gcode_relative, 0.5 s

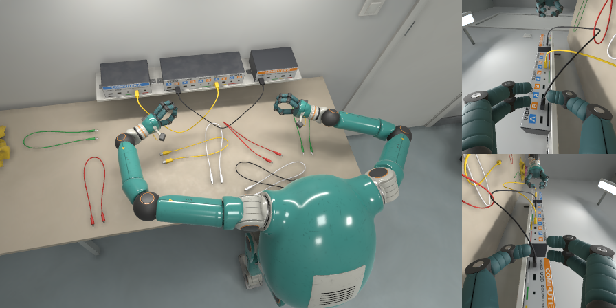R 520 23 201, 42 91 4, -9 0 100, 21, tips 0 -20 130, 12 18 131, -12 19 131. L 545 417 202, 48 -87 9, 4 -8 -100, 20, tips 0 19 129, 12 -18 130, -12 -18 131. Base. Camera -224 472 1347, 42 -18 -89, -20 -97 10

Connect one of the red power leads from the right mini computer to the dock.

T1 G91 G1 X-16.8 Y-14.6 Z-8.7 A-17.8 B-22.7 C19.1 S21.6
T2 G91 G1 X-50.8 Y-31.6 Z16.3 A9.9 B-0.7 C-14.1 S20.4
